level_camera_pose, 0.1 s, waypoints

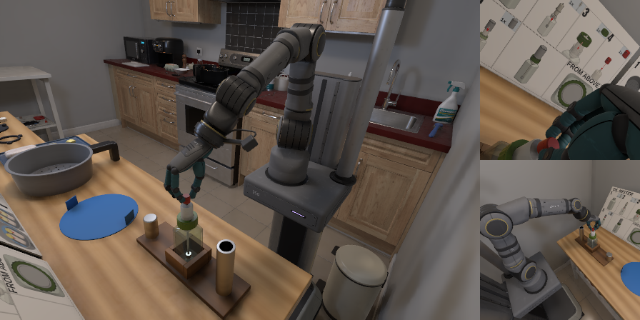R -87 301 414, -1 100 -2, -86 -2 -50, 9, tips 12 28 105, 18 51 105, 3 50 105. Base. Camera 500, 3 46 89, 100 -7 0
R478575353499600498414498450009t500500500i500500500m500500500 B500500500

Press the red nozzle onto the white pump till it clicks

R478575353499600498414498450000t502513496i499491497m500497499 B500501500
